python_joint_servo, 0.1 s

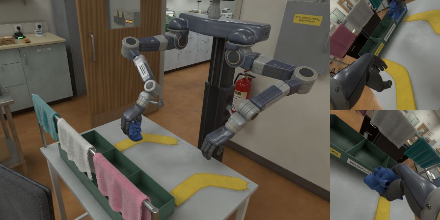R joints 8 84 -116 80 -142 61 -80, 572 4 148, 12 0 -99, 99 -4 12, 22, tips 15 24 124, 21 62 125, 4 61 126, -12 55 122, -28 57 109. L joints 96 79 -111 103 93 -38 -31, 401 358 154, 0 0 -100, -86 51 0, 40, tips 15 -20 125, 21 -74 125, 4 -74 125, -12 -75 121, -27 -77 109. Torso joints 677. Base. Camera 1133 829 794, -61 -65 -46, -74 67 4
right.servo_j([0.147, 1.466, -2.022, 1.396, -2.473, 1.070, -1.401])
right.gripper.move(0.022)
right.move_thumb(0.015, 0.024, 0.124)
right.move_index(0.021, 0.062, 0.125)
right.move_middle(0.004, 0.061, 0.126)
right.move_ring(-0.012, 0.055, 0.122)
right.move_little(-0.028, 0.057, 0.109)
left.servo_j([1.680, 1.379, -1.937, 1.794, 1.624, -0.672, -0.546])
left.gripper.move(0.040)
left.move_thumb(0.015, -0.020, 0.125)
left.move_index(0.021, -0.074, 0.125)
left.move_middle(0.004, -0.074, 0.125)
left.move_ring(-0.012, -0.075, 0.121)
left.move_little(-0.027, -0.077, 0.109)
torso.move(0.677)
base.move(0.000, 0.000, 0.000)

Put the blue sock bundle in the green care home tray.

right.servo_j([0.188, 1.456, -2.024, 1.326, -2.476, 0.987, -1.469])
right.gripper.move(0.008)
right.move_thumb(0.015, 0.027, 0.124)
right.move_index(0.021, 0.060, 0.125)
right.move_middle(0.004, 0.060, 0.126)
right.move_little(-0.027, 0.058, 0.109)
left.servo_j([1.680, 1.372, -1.943, 1.788, 1.621, -0.667, -0.551])
torso.move(0.680)
